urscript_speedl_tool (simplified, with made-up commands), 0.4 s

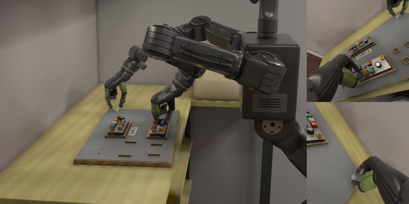R -152 536 1981, 0 100 0, -93 0 -36, 14, tips 15 26 125, 15 67 125, 6 44 74, -10 40 66, -22 39 59. L 29 516 1686, -1 100 1, 100 1 4, 3, tips 15 -35 124, 16 -60 125, 7 -45 64, -10 -42 58, -21 -41 52. Base. Camera 581, 0 26 97, 100 0 0

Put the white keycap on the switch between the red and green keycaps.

right: speedl(in_tool([0.002, -0.002, 0.027, 0.00, 0.00, 0.00]), a=5)
right: rq_move(248)
right: set_thumb([0.000, 0.023, 0.000])
right: set_index([0.001, -0.021, 0.000])
right: set_middle([0.000, 0.000, 0.000])
right: set_ring([0.000, 0.000, 0.000])
right: set_little([0.000, 0.000, 0.000])
left: speedl(in_tool([0.002, 0.001, 0.012, 0.00, 0.00, 0.00]), a=5)
left: rq_move(255)
left: set_thumb([-0.001, 0.007, 0.003])
left: set_index([-0.001, -0.007, 0.004])
left: set_middle([0.000, 0.000, 0.000])
left: set_ring([0.000, 0.000, 0.000])
left: set_little([0.000, 0.000, 0.000])
set_base([0.000, 0.000, 0.000])
